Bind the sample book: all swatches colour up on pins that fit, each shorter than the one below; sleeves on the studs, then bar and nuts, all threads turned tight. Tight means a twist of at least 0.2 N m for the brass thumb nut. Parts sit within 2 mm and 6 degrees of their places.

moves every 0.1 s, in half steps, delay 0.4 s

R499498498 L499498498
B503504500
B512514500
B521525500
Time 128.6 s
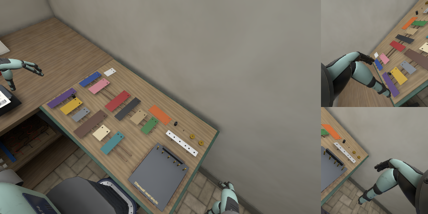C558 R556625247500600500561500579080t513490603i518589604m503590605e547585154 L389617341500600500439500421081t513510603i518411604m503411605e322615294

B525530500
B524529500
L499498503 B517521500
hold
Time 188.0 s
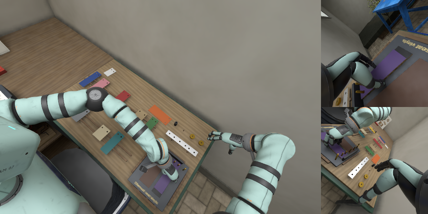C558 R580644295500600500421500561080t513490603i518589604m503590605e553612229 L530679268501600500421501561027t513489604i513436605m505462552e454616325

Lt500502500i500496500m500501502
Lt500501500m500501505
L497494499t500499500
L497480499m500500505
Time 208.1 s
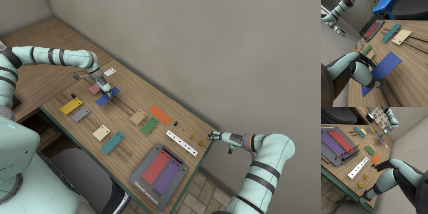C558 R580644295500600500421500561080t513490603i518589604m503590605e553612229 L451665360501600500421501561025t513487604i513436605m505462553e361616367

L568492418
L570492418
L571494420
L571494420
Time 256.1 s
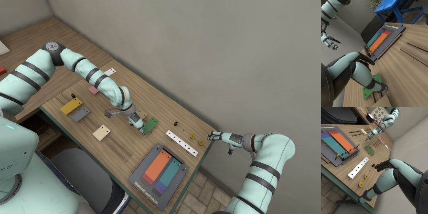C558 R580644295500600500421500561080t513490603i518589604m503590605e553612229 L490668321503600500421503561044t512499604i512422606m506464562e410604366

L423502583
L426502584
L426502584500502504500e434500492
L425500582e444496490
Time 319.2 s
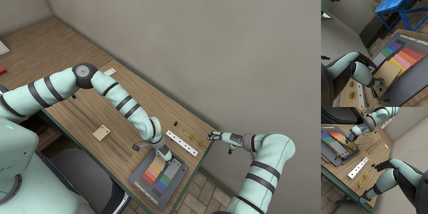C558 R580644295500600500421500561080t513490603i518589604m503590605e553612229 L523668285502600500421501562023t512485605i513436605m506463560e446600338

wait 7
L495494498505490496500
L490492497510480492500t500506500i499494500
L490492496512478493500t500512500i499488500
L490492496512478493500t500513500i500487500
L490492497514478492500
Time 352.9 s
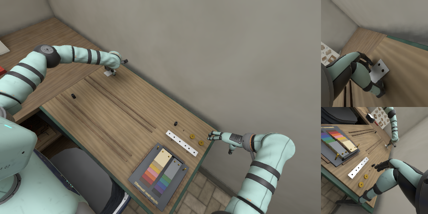C558 R580644295500600500421500561080t513490603i518589604m503590605e553612229 L438685424500600500573500432033t513492592i513429593m505463562e397612369

Li501505500
L497500499t501498500i499500500
Lt500499499i500502499
Lt500497499i500504499m500500498
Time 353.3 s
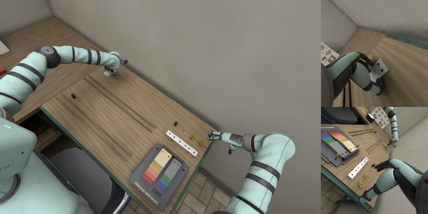C558 R580644295500600500421500561080t513490603i518589604m503590605e553612229 L438686424500600500573500432027t513488591i513433591m505463562e397613369

Lm500500497
hold
Lm500500497
L497494499m500500497
L497488499
L497476499
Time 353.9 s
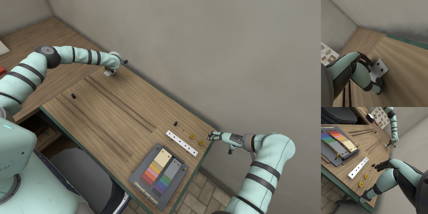C558 R580644295500600500421500561080t513490603i518589604m503590605e553612229 L438686424500600500573500432025t513486590i513435591m505463561e397613369

L497466497t500495499i500504499m500500499
L489450489i501505499m500499498
L477440479500498500500t501494499i501506499
L454454460500494500500m500500498e451454501
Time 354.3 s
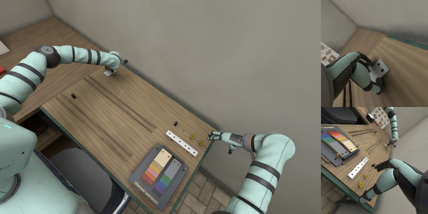C558 R580644295500600500421500561080t513490603i518589604m503590605e553612229 L438685424500600500573500432025t513486591i513435591m505463557e397612369

L433476441500492500500m500500498e435458498
L424492434498490501500t500493499i501507498e431470495
L427502437498490501500e441480493
L442510448e458484493
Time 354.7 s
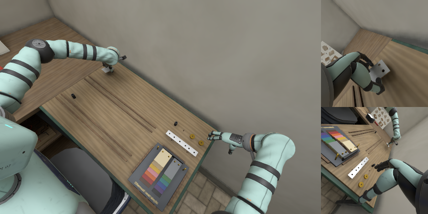C558 R580644295500600500421500561080t513490603i518589604m503590605e553612229 L436676422500600500573500432025t513486591i513435591m505463555e392605370

L456514462498494501500e487476494
L471518475e509470496
Re500500506 L483518485e521478498
L490518491e523488499
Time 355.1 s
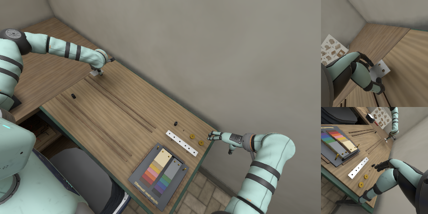C558 R580643295500600500421500561080t513490603i518589604m503590605e553612229 L421673408501600501577500437025t513486591i514435592m505463554e376597369

L493522494498498501500e527498502
L497520497e523504504
L497518497t500495499i500505499m500500499e519508503
L497510497t500498500i500502500m500500499
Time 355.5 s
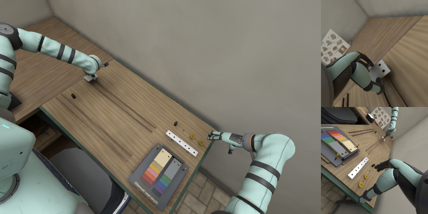C558 R580644295500600500421500561080t513490603i518589604m503590605e553611229 L415678403501600501579500439025t513486591i514435592m505463553e375592367

Lt500501500i500499500m500500501
Lm500500501
Lt500503500i500497500
Lt500505501i500494501m500501502
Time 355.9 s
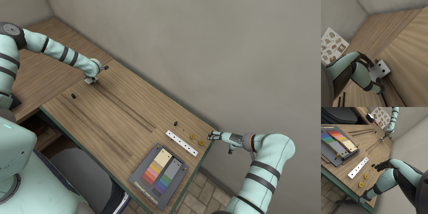C558 R580644295500600500421500561080t513490603i518589604m503590605e553611229 L414683402500600500579500439025t513486591i514435592m505463553e379591368

Lt499506502i499494502m500500505
Lt500504502m500500505
Lm500500505
Lt500501500m500500504
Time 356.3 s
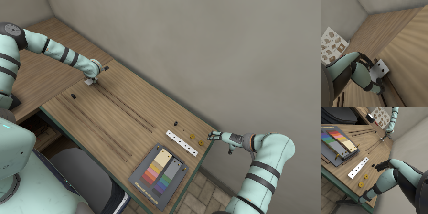C558 R580644295500600500421500561080t513490603i518589604m503590605e553611229 L414683402500600500579500439026t513487591i513434592m505463554e379591368

hold
L498494501m500500502
L497492499
L499482498
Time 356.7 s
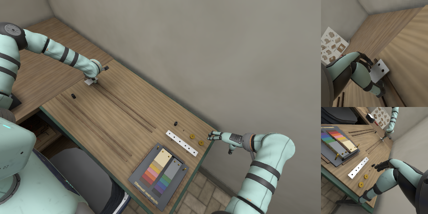C558 R580644295500600500421500561080t513490603i518589604m503590605e553611229 L414683402500600500579500439034t513492593i513429594m505463559e379591368

L499470498
L499462498
L497458499
L497472499
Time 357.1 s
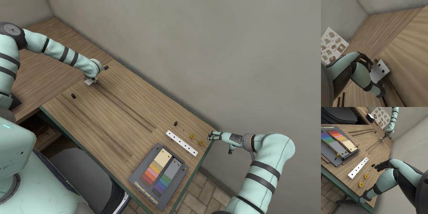C558 R580644295500600500421500561080t513490603i518589604m503590605e553611229 L414683402500600500579500439035t513493593i513429594m505463562e379591368

hold
hold
hold
hold
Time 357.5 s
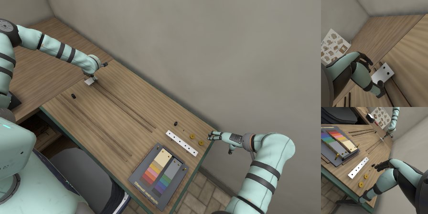C558 R580644295500600500421500561080t513490603i518589604m503590605e553611229 L414675402500600500579500439034t513493593i513429594m505463562e376587366

hold
Lt500501503i500498504
L497496499t502506508i499492509
Lt501512511i500486510
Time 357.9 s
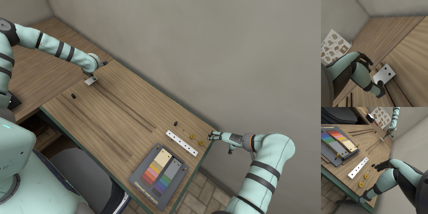C558 R580644295500600500421500561080t513490603i518589604m503590605e553611229 L414674402500600500579500439035t513493593i513429594m505463562e376587366

Lt501515508i501488507
Li501494503
Lt499505500i501497500
Lt499503499
hold
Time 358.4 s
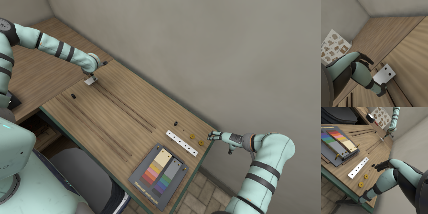C558 R580644295500600500421500561080t513490603i518589604m503590605e553611229 L414674402500600500579500439049t514501602i512417603m505463562e376587366

hold
hold
hold
Le497512503
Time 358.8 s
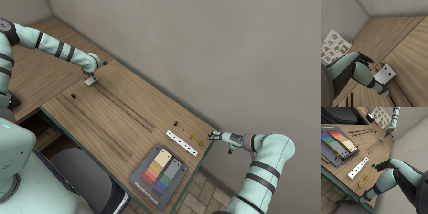C558 R580644295500600500421500561080t513490603i518589604m503590605e553611229 L414674402500600500579500439059t513509603i513412604m505463562e376587366

hold
hold
hold
hold
hold
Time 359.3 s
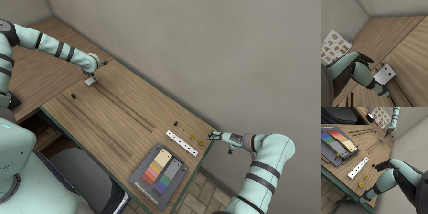C558 R580644295500600500421500561080t513490603i518589604m503590605e553611229 L414674402500600500579500439061t513511603i513412604m505463562e375588366

L499486498500512500500t500490501i500505501
L499474498500522500500t500484501i500510501
L497476499500530500500t500484501i500512501
L497484497500534500500t500493500i500509499
L497490497500534500500t500497501i500499500
L497492499500538500500t500492500i500503500m500500499
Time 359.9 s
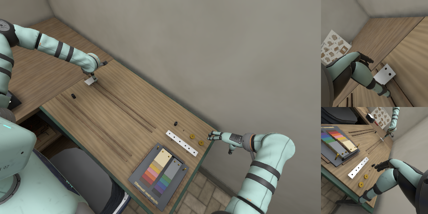C558 R580644295500600500421500561080t513490603i518589604m503590605e553611229 L414673402500600500577500436059t513509603i513413605m505463562e374587366

L497492499502554499500t500498500m500500501
L497490499502572499500t500497500m500501500
L497492497500586500500t500495500i500507500m500500499
L497494497499592498500t500489499i500511499m500500497
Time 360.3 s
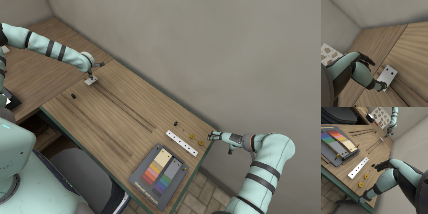C558 R580644295500600500421500561080t513490603i518589604m503590605e553611229 L414670402500600500559500420039t513496604i513425605m505463562e367587364

L497498497499594498500t500502500i499500500m500500501
L497500499499594498500i500496500
L497500499499586498500m500500502
L497498497499578498500
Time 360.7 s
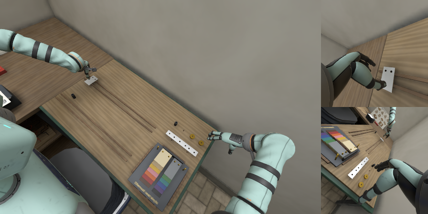C558 R580644295500600500421500561080t513490603i518589604m503590605e553611229 L414669402499600500512501401033t513491605i513428606m505464562e353589360

L497500497499574496500t500502500
L498500501499568496500
L499500503501564497500
L498500501500570500500
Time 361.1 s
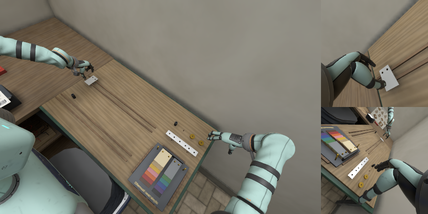C558 R580644295500600500421500561080t513490603i518589604m503590605e553611229 L414669401499600500446500416033t513492605i513429606m505464563e342590353

L497500499499582498500
L500500496499588496500
L501502497500586496500
L501504497499572498500e534542530
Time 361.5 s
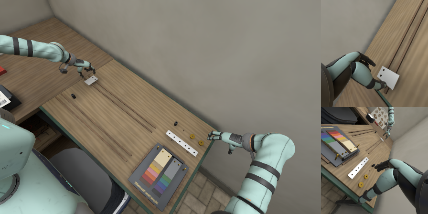C558 R580644295500600500421500561080t513490603i518589604m503590605e553611229 L413670402500600500411500454035t513493605i513428606m505464562e340591353

L500502496500552500500
L499502496500538500500e521536515
L499502498500534500500e522542517
L497508497501532502500
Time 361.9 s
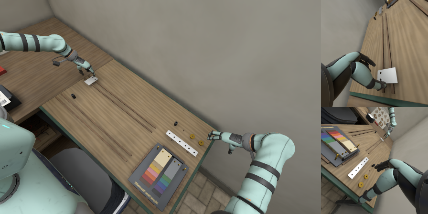C558 R580644295500600500421500561080t513490603i518589604m503590605e553611229 L413670402501600500401501516035t513493605i513428606m505464562e346597358

L499512496501528502500e523536514
L499510498500520500500
L499504498
hold
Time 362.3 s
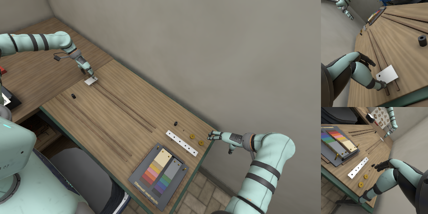C558 R580643295500600500421500561080t513490603i518589604m503590605e553611229 L413672401502600499412502548035t513493605i513428606m505464562e350605362

hold
hold
hold
hold
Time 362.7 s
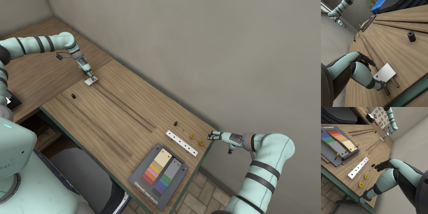C558 R580644295500600500421500561080t513490603i518589604m503590605e553612229 L413674402501600499421502561035t513493605i513428606m505464562e353610363

hold
L501508497
L500518496
L500522496
L501520497e505524502
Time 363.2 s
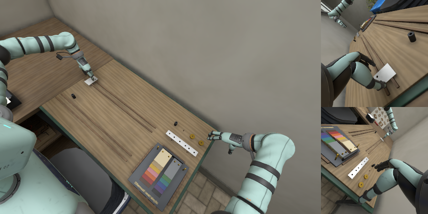C558 R580644295500600500421500561080t513490603i518589604m503590605e553611229 L413674401501600499420502560035t513493605i513428606m505464562e353610363

L499518498e505526502
L499516496e505522502
L499508498e504516500
Le505512502
